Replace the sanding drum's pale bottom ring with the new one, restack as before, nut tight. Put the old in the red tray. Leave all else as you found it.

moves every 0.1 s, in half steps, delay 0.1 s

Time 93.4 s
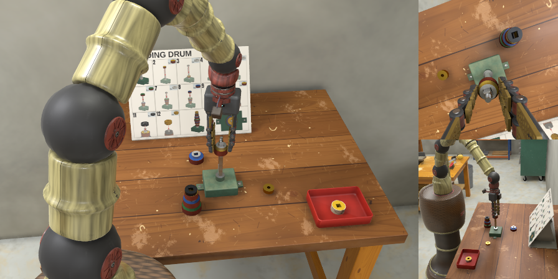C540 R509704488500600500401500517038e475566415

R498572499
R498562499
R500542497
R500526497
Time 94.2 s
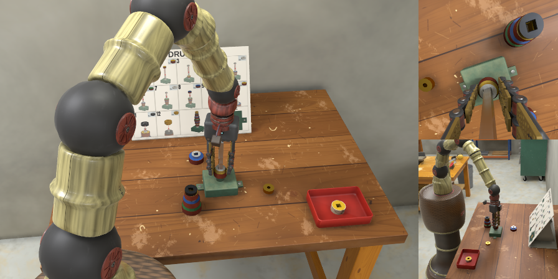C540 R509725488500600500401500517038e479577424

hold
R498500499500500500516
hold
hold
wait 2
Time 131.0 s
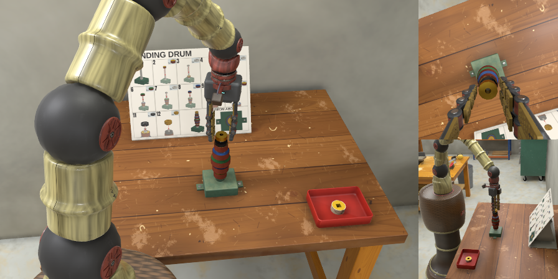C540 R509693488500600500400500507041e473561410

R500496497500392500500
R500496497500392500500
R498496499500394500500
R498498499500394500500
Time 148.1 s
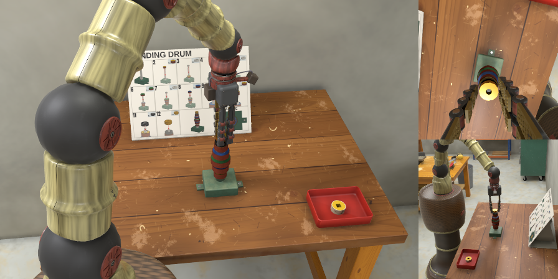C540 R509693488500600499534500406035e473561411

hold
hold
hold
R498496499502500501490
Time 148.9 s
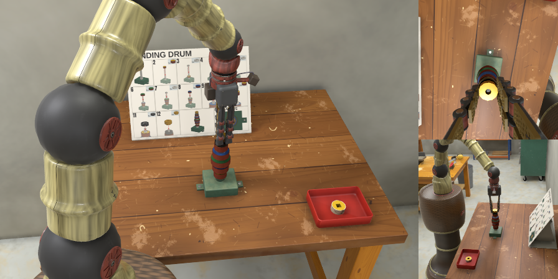C540 R509693488500600500521500402031e473561411

R498498499500606500500
R498498499500608500500
R498498499500608500500
R498498499500606500500
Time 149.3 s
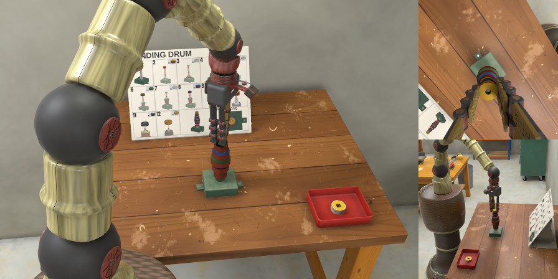C540 R509693488500600500445500417030e473561411

R498498499500606500500
R497498500500608500500
R497498500501608498500
R498498499501606498500
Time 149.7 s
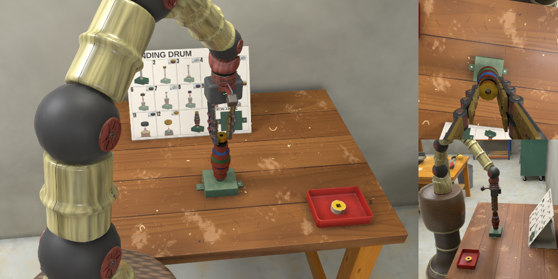C540 R509693488500600500402500482030e473561411

R498498499501606498500
R498498499501608498500
R498498499501608498500
R498498499501606498500
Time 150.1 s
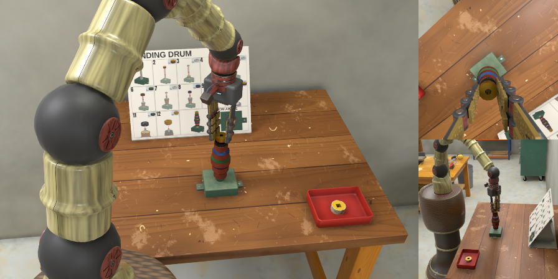C540 R509693488500600500419500559030e473561411

R498498499501606498500
R498498499500608497500
R498498499498608499500
R498498499500606500500
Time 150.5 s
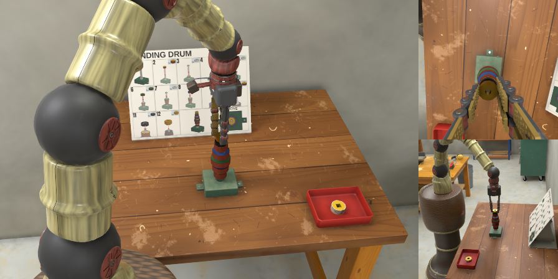C540 R509693488500600500486500599030e473561411

R498498499500606500500
R498498499500608500500
R498498499500608500500
R498498499500606500500
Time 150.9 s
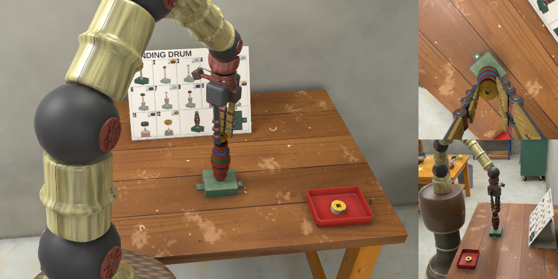C540 R509694488500600500562500579030e473561411

R498498499500606500500
R498498499500608500500
R498496499500608500500
R498496499500582500500
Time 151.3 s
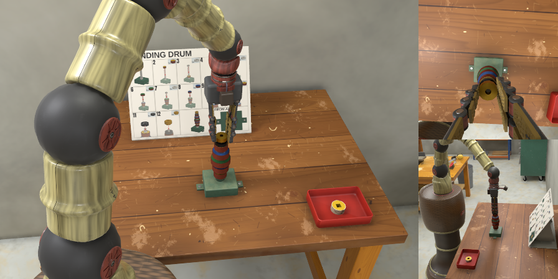C540 R509694488500600500600500510030e473561411

R498496499500540500500
hold
hold
R498496499500500500510
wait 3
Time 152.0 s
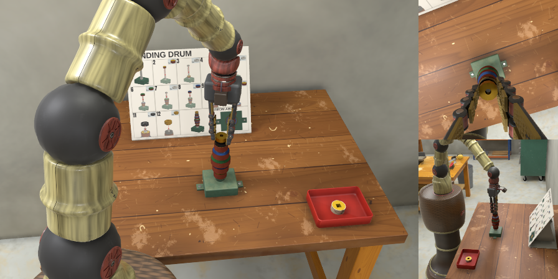C540 R509694488500600500598500482030e473561411

hold
hold
R498498496
hold
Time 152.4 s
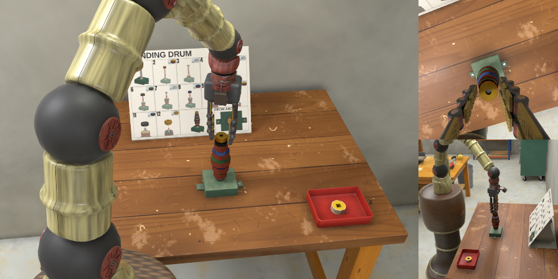C540 R509693488500600500598500482041e473561411

R500496497500492500500
R500496497500454500500
R498498499500414500500
R498498499500394500500
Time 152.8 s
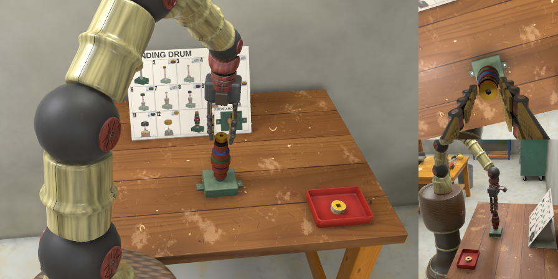C540 R509693488500600500600500497041e473561411

R500496497500390500500
R500496497500390500500
R500496497500392500500
R498496499500392500500
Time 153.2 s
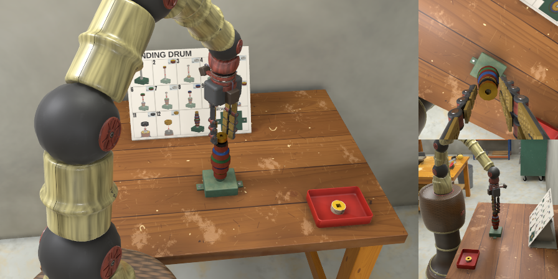C540 R509694488500600500571500570041e473561411

R498496499500390500500
R500496497500390500500
R500498497500392500500
R500498497500392500500
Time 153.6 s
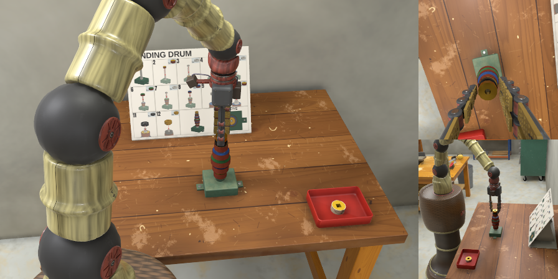C540 R509693488500600500497500600041e473561411

R498498499500390500500
R498496499500390500500
R500496497500392500500
R500496497500392500500
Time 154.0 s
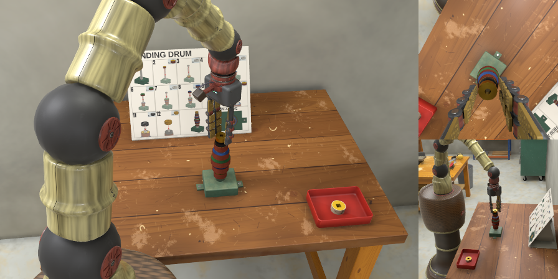C540 R509694488500600500425500566041e473561411

R500496497500392500500
R498496499500390500500
R498498499500390500500
R498498499500392500500
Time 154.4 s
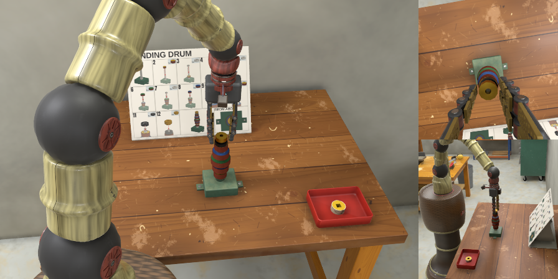C540 R509693488500600500401500490041e473561411

R500496497500392500500
R500496497500390500500
R500496497500390500500
R498496499500392500500
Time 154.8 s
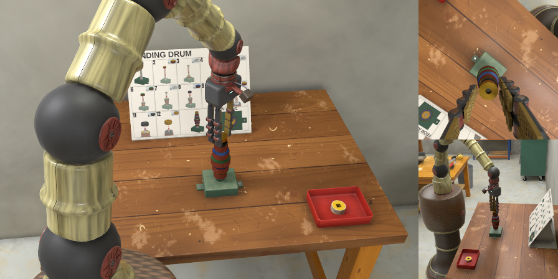C540 R509694488500600500440500420041e473561411

R498496499500392500500
R498498499500390500500
R500498497500390500500
R498496496500392500500
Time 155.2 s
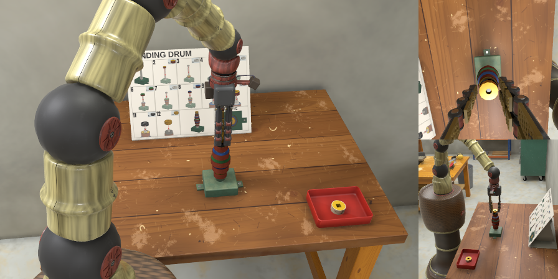C540 R509694488500600500518500402041e473561411

R498496496502400501500
R498496499502436501500
hold
hold
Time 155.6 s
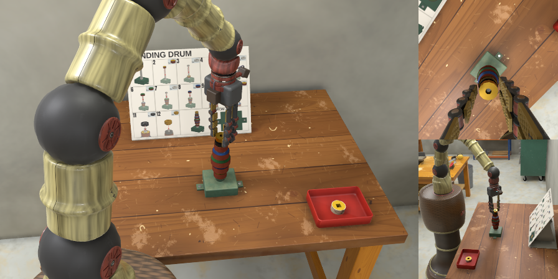C540 R509694488500600500576500435041e473561411

R500498497500500500484
hold
hold
hold
hold
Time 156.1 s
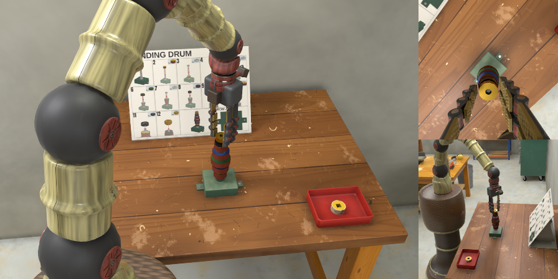C540 R509694488500600500577500436041e473561411

R498496499
hold
hold
hold
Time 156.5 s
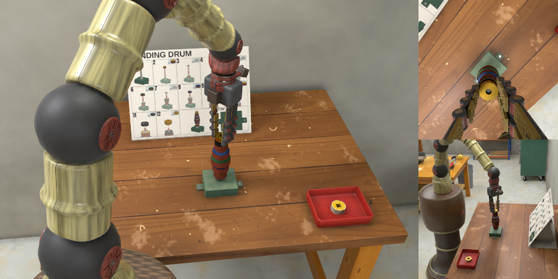C540 R509694488500600500577500436032e473561411

R500496497500500500490
hold
hold
hold
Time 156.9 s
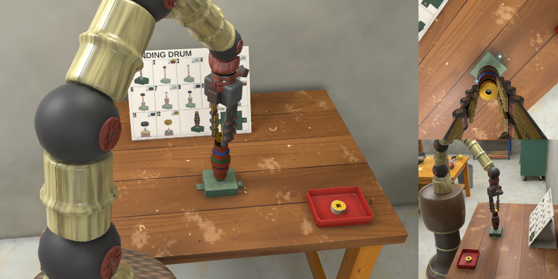C540 R509694488500600500577500436031e473561411

hold
hold
R500496497500544500500
R500496497500588500500
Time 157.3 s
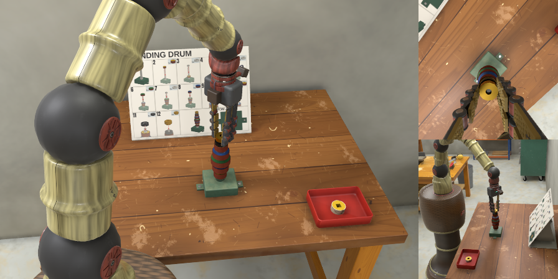C540 R509694488500600500574500433031e473561411

R500496497500602500500
R500496497498602499500
R497496498498602499500
R497496498498604499500
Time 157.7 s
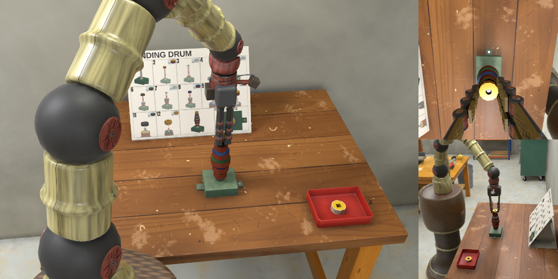C540 R509694488499600500507500400031e473561411

R497496498500604500500
R497496498500602500500
R497496498500602500500
R497496498500604500500
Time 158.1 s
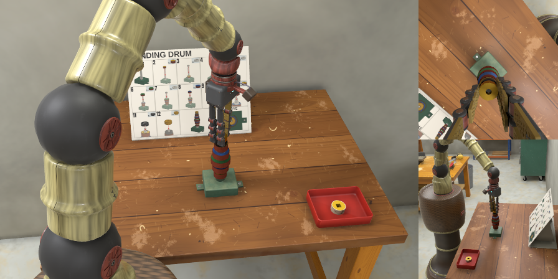C540 R509694488500600500435500424031e473561411

R497496498500604500500
R497496498500604500500
R496496499500602500500
R497496500500602500500
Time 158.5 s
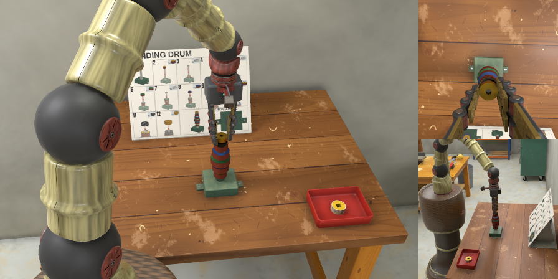C540 R509694488500600500400500492031e473561410

R497496500500604500500
R497496500500604500500
R497496500500604500500
R497496500500604500500
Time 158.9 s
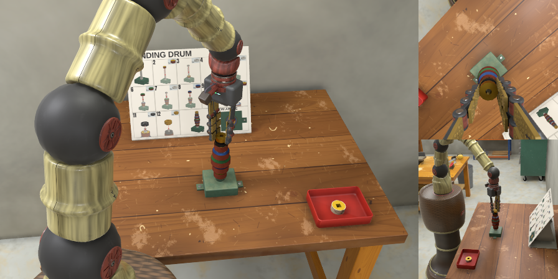C540 R509694488500600500423500563031e473561411

R497496500501604498500
R497496500501604498500
R497496500501604498500
R499496502500602500500
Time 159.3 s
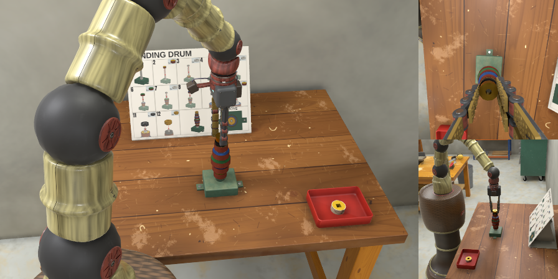C540 R509694488500600500489500599031e473561411

R500496500500590500500
R500496500500578500500
R500496500501572498500
R500496500501570498500
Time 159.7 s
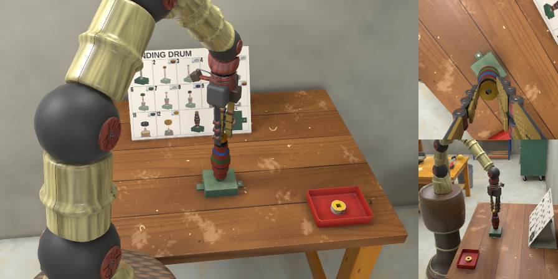C540 R509694488500600500551500586031e473561411

R500496500500570500500
R501496498500566500500
R501496498501542498500
hold
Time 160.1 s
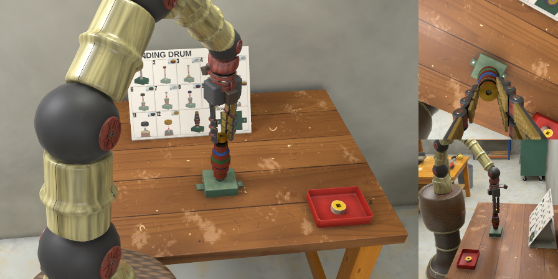C540 R509694488500600500585501552031e473562411

hold
hold
R501496496500500500519
hold
hold
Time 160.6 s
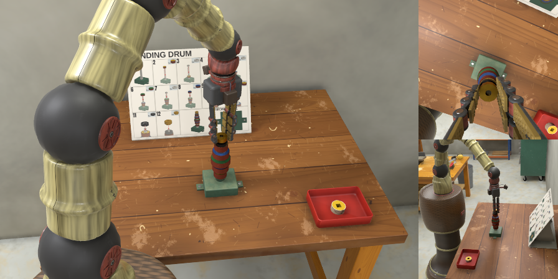C540 R509694488500600500587500550030e473561411

hold
hold
hold
hold
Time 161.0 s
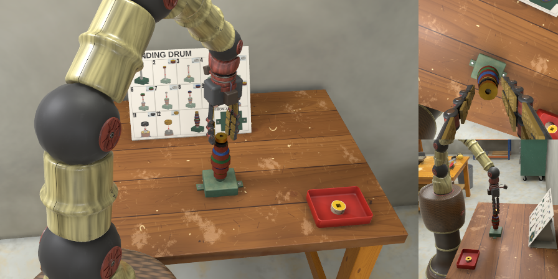C540 R509694488500600500587500550050e473561411

hold
R500490497500500500540
R500478497500500500540
R498458496500500500540
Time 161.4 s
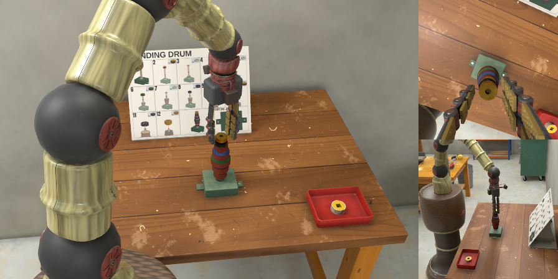C540 R509693488500600500587500550050e473561411

R496434495500500500540
R492416484500500500540
R484408468500500500540
R479414454500500500540
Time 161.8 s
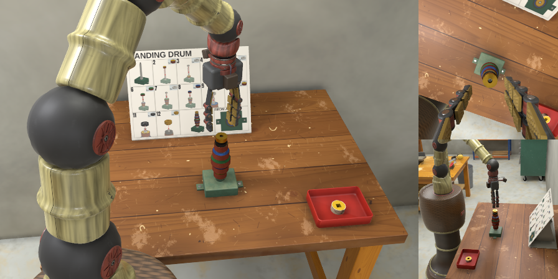C540 R508678486500600500587500550064e470556405

R475430444498500499540
R476450449497500500540
R482468464499500502540
R492484481499500502538
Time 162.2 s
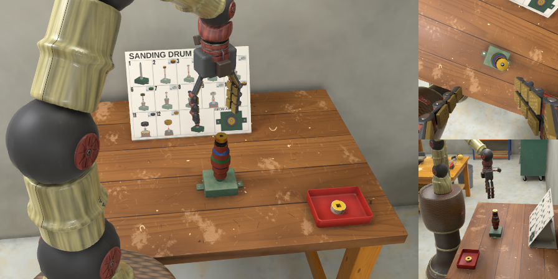C540 R503665476501600501587499550099e463548391

hold
R500496497
hold
hold
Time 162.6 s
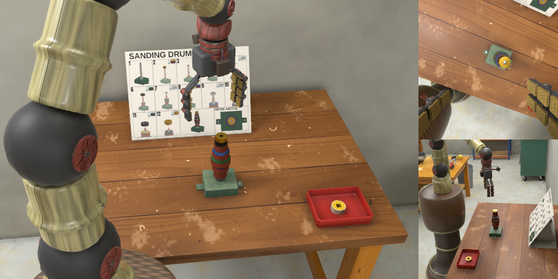C540 R502664475500600500587500550132e462547389

hold
hold
R502498497
hold
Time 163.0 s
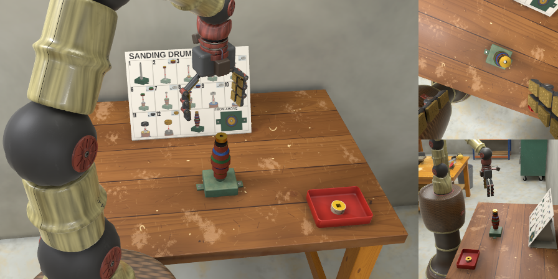C540 R502664474500600500587500550132e462547389

hold
hold
hold
hold
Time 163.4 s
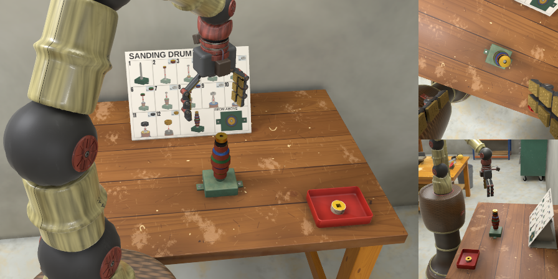C540 R503664474500600500587500550132e463547389

hold
hold
hold
hold
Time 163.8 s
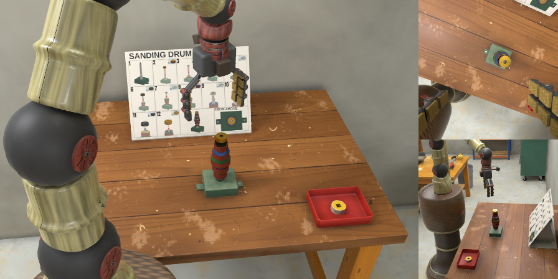C540 R503664474500600500587500550132e462547389

done
